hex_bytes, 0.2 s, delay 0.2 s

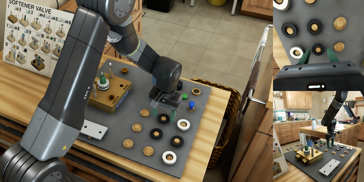R 98 810 678, 0 100 0, -90 0 44, 58. Base. Camera 1677, 0 71 71, 100 1 0

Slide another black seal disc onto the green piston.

8057FC811800800800793800800800
